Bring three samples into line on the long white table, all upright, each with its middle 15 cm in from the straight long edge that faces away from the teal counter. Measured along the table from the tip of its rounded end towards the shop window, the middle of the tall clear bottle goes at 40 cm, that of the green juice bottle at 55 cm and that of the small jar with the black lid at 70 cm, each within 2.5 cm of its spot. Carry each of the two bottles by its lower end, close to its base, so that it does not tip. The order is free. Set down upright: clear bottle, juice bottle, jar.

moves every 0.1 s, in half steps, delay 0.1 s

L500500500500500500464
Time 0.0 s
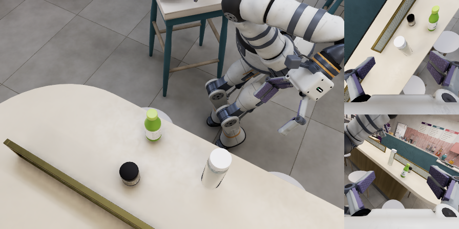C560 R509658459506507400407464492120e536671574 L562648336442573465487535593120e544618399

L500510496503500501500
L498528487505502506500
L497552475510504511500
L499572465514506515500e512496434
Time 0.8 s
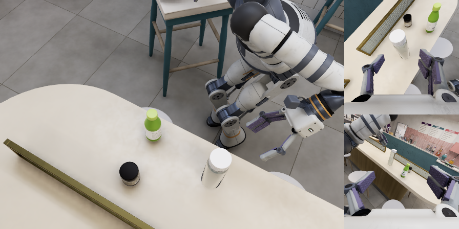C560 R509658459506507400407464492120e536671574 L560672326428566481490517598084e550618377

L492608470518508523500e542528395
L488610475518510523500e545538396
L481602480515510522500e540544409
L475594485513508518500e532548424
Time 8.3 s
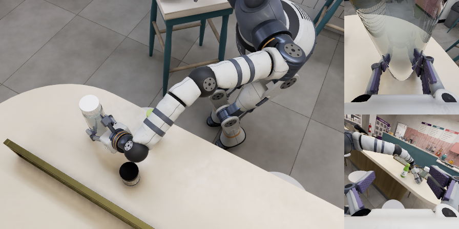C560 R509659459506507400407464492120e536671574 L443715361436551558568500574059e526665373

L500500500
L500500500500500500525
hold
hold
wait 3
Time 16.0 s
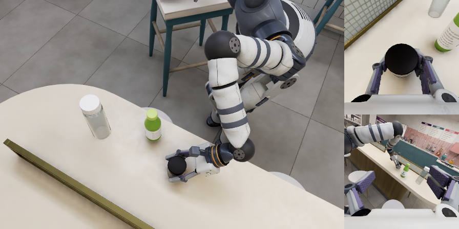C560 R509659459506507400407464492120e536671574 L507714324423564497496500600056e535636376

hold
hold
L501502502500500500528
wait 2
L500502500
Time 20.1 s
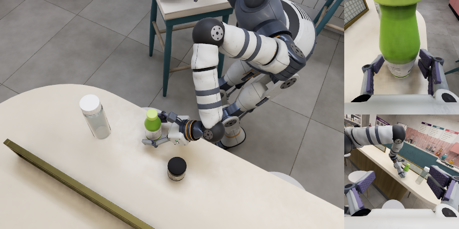C560 R509658459506507400407464492120e536670574 L488715359419553526531500595084e528640394

hold
hold
L500500500500500500460
L500500500500500500460
L500500500500500500460
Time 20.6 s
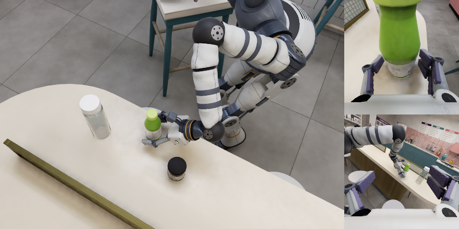C560 R509658459506507400407464492120e536670574 L487715359419553526531500595084e528640394

hold
L500500500500500500463
hold
hold
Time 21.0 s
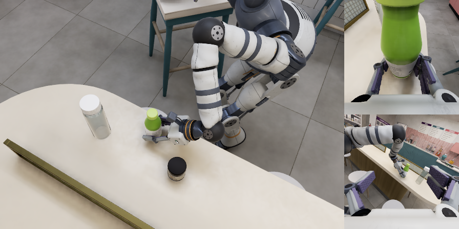C560 R509658459506507400407464492120e536670574 L487715359419553526531500595052e528640394

hold
hold
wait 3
L500484500
L502468499
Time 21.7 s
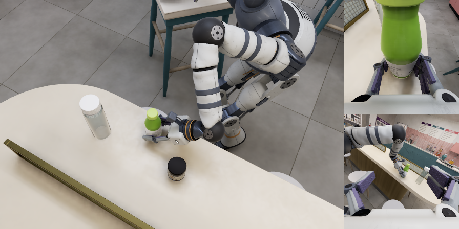C560 R509659459506507400407464492120e536670574 L487714359419553526531500595052e528639394

L499454498
L500454500
L500470500
hold
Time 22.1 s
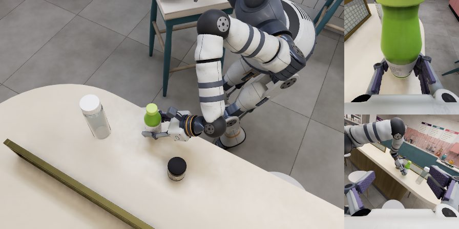C560 R509658459506507400407464492120e536670574 L488707359419553526531500595052e531634397

L500498500500500500500
hold
L500498500
L497498495500496500500
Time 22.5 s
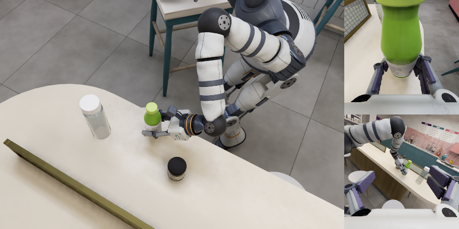C560 R509658459506507400407464492120e536670574 L488706359419553526531500595052e531634397

L492498488500492500500
L485496483500484500500e498504514
L477496476500476500500
L472494469500468500500
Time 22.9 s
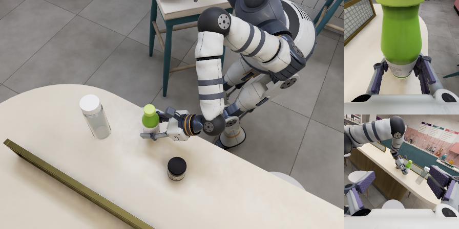C560 R509659459506507400407464492120e536671574 L485706355417553518521500598052e531635399

L466492463498464501500e510484515
L466494463498462501500e514478511
L468494462500464500500e516476506
L473504467500468500500e511486499
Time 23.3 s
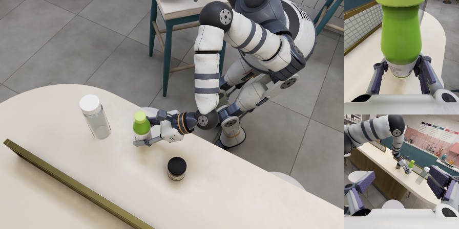C560 R509659459506507400407464492120e536671574 L478705348415553498497500600052e533631401

L477514471500472500500e505492493
L484530481500480500500e496506491
L493540490500488500500e488518490
L499542498
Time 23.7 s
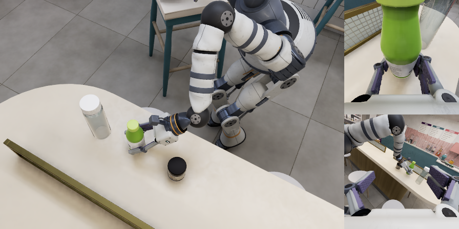C560 R509659459506507400407464492120e536671574 L474711344416553486483499599052e532632399

L500532500
L500520500
hold
hold
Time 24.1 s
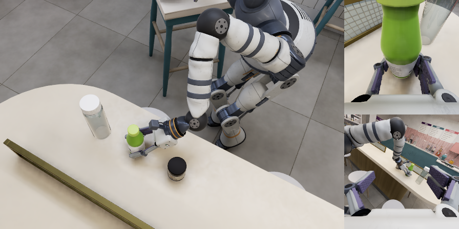C560 R509658459506507400407463492120e536671574 L474715344416553485483500598052e530635397

L503502501499500498532
hold
hold
L500502500
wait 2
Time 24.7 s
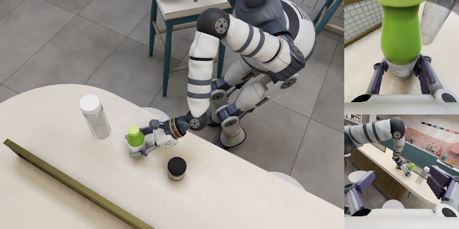C560 R509659459506507400407464492120e536671574 L474715344416553485483500598052e530635398

hold
hold
hold
hold
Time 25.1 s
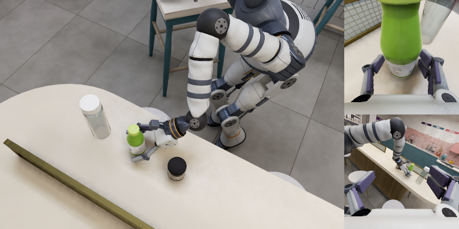C560 R509658459506507400407464492120e536671574 L474715344417553485483500598084e530635398

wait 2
L514490502
L532480507501502502500
L552464510501506506500
L563452511498510510500
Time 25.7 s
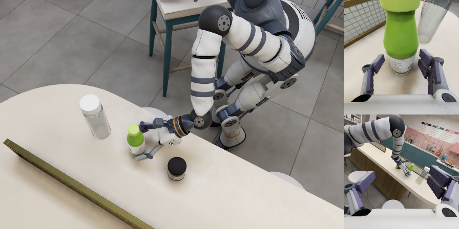C560 R509658459506507400407464492120e536671574 L480712345416552487484500599084e533632398

L573438513498514514500e531458485
L576432514498518519500e534460474
L571432514499520521500e531468467
L559442511501520520500e516486474
